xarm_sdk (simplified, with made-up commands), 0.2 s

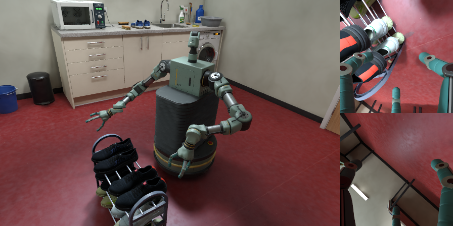R 534 -554 401, 68 -55 -49, 48 83 -28, 142, tips 0 -79 147, 69 40 147, -69 40 146. L 540 322 470, 32 -10 -94, -90 28 -34, 98, tips 0 57 147, 50 -29 147, -50 -29 146. Base. Camera 1302 826 1336, -69 -54 -48, -64 77 6
right.set_servo_cartesian([534.2, -553.6, 401.4, -149.9, 55.8, 175.9])
right.set_gripper_position(850)
right.move_thumb(0.0, -78.9, 146.5)
right.move_index(69.0, 39.6, 146.7)
right.move_middle(-68.6, 39.5, 146.3)
left.set_servo_cartesian([540.0, 322.2, 469.5, -160.2, 0.1, -107.6])
left.set_gripper_position(588)
left.move_thumb(0.0, 56.6, 146.7)
left.move_index(49.5, -28.8, 146.8)
left.move_middle(-49.8, -28.9, 146.4)
base.move(0.0, 0.0, 0.0)

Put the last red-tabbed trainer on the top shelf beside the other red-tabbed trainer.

right.set_servo_cartesian([534.2, -553.5, 401.3, -150.0, 55.8, 175.9])
right.move_thumb(0.0, -79.4, 146.3)
right.move_index(69.0, 39.4, 146.8)
right.move_middle(-69.0, 39.7, 145.9)
left.set_servo_cartesian([496.1, 334.3, 488.8, -160.5, -0.1, -107.6])
left.set_gripper_position(586)
left.move_thumb(0.0, 57.5, 146.2)
left.move_index(49.1, -28.7, 146.8)
left.move_middle(-49.5, -28.8, 146.5)
base.move(0.1, -0.1, 0.0)
